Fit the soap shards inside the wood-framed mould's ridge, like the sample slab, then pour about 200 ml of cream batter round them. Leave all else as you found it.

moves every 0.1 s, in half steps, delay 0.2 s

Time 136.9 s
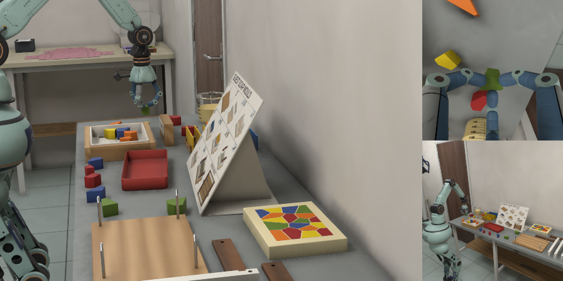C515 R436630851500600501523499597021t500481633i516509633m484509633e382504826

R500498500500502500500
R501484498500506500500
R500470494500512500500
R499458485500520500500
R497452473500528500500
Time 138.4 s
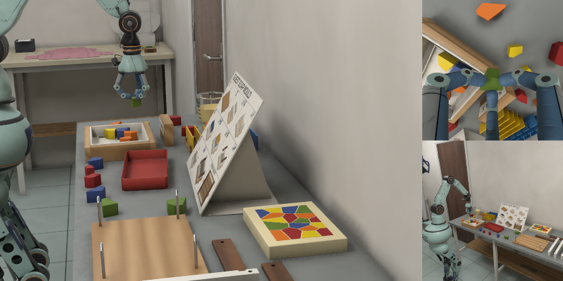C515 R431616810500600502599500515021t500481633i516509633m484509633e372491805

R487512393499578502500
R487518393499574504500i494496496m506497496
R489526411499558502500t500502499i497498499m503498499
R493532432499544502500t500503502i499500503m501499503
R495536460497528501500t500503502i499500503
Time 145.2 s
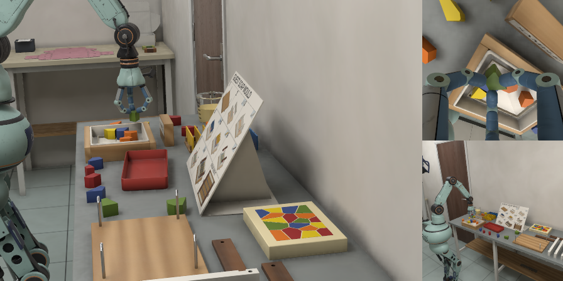C515 R432624800502600500523500403021t500481632i516510633m484508633e376495802

R500498500500502500500
R499488496500510500500i496496497m506499497
R498480489502522501500
R495478477502536501500
R495482466501550503500
R492488457501566503500
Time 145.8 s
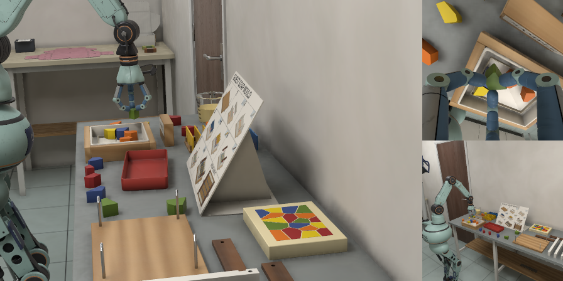C515 R432620797502600501507501400021t500481633i517509633m485510633e374493800

R492494452501578503500m504497497
R490498450499582504500
R490504450499584504500
R491510454499578504500
R493516461499570504500
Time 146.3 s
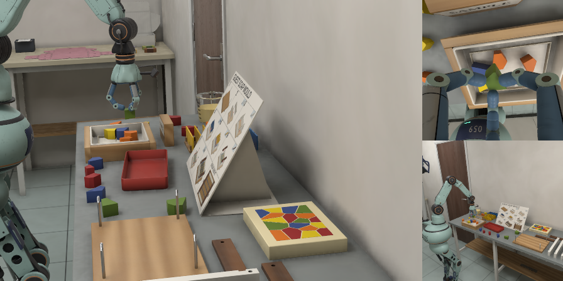C515 R429619784500600501439501421021t500481633i517509633m485509633e373492795

R494524468499558502500
R495528477499548502500
R498528489499536502500
R500524494498526499500
R499514497498512499500i496496497m503496497
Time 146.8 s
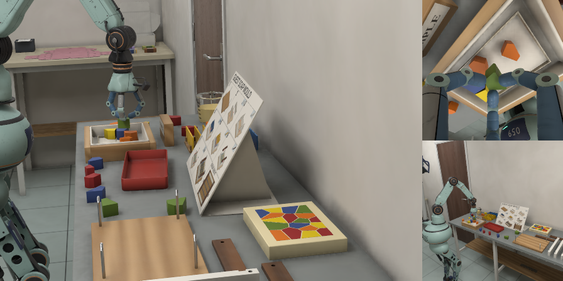C515 R428625777498600502409499459021t500481633i516509633m485509633e376495791

hold
R500500500500500500500
hold
R500502500
R501504503
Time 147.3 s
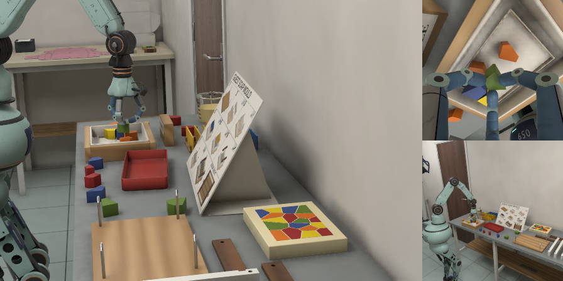C515 R428627776498600501406499467021t500481633i517508632m484509633e378497790

R501508503499498497500
R502512501
R500514500
R500516500
R499518502
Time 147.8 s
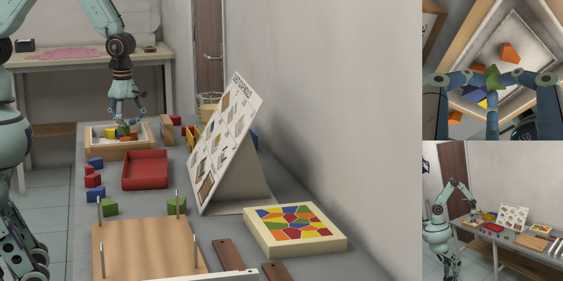C515 R428630776499600501406500466021t500481633i517508632m484509633e379498790

R499516502
R499514502
R499512502
R499508502
R500508500
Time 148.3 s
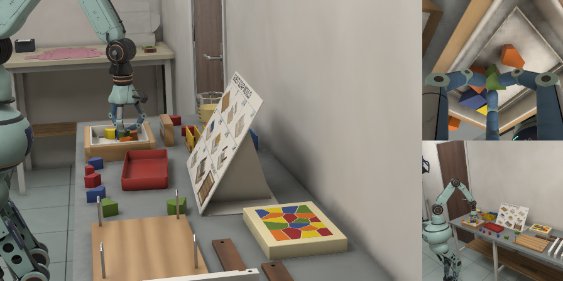C515 R428634777499600501406500466021t500481633i517508632m484509633e382500789

R499510497
Rt500504497i496498498m503496498
R501504498t500503498i497499498m502497498
R500502500t500501500i499500500m501499500
Rt500499500i501500500m499501500
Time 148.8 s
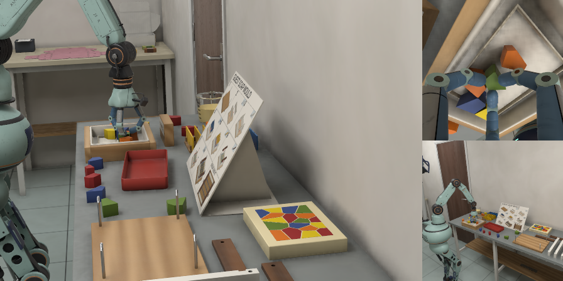C515 R428636776499600501406500466021t500481633i516509632m484508633e383501789

Rt500497500i503501500m498502500
hold
Rt500499500i502501500
R500498500m499501500
R500494500i500501500
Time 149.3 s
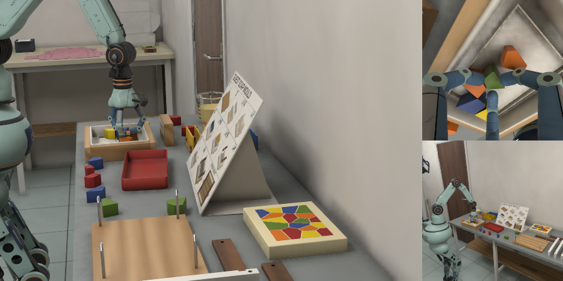C515 R428636776499600501406500466026t500478633i519509632m482510633e383501789

R500486500
R500476500
R500470500
R500468500
R501470498
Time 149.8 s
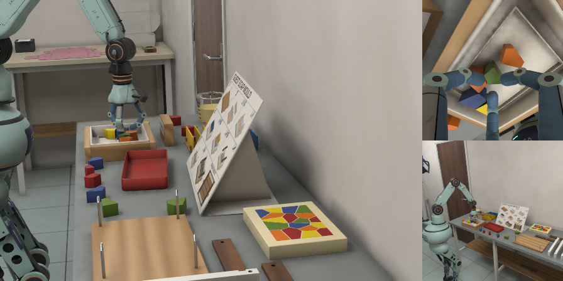C515 R428631777499600501406500466026t500479633i519510632m482511633e380498790

R500482500
hold
hold
R501500498t500499500i501501500m499501500
R497494486500498500500t500496500i504502500m496502500
R491490471500494500500
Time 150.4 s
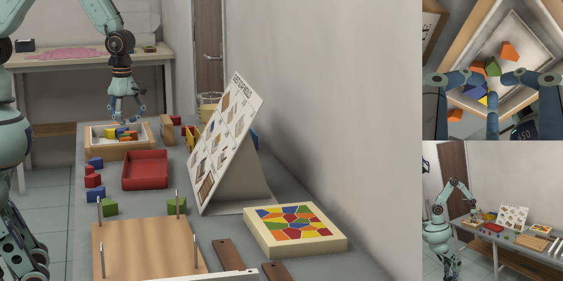C515 R428627776499600501406500466027t500479633i519510632m482511633e378496790

R482494445500488500500
R476500419500482500500i501501500
R471500398500474500500
R467500386500468500500
R465502385498466499500
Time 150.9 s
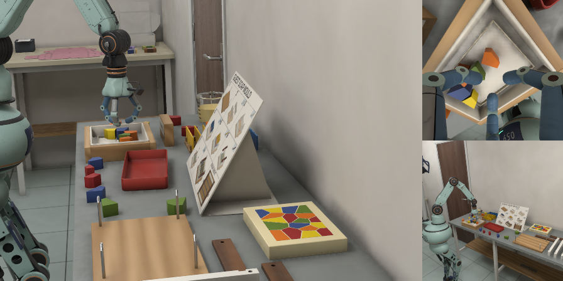C515 R424626765499600501409500458035t500475633i522512632m478513633e375496785

R468502395498468499500
R471508409498474499500
R475514421498478499500
R482522438498482499500
R487530455498488499500
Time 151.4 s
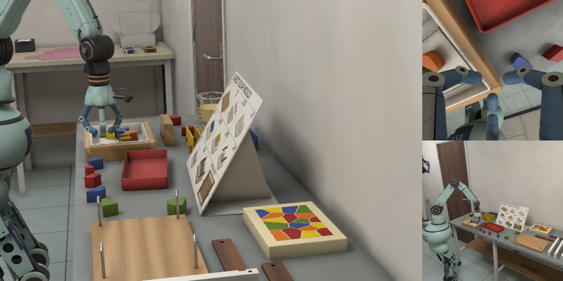C515 R415627734500600501426501432035t500475633i522513632m478513633e372499768

R492532474500492500500
R496528488
R499518496497498501500
hold
hold
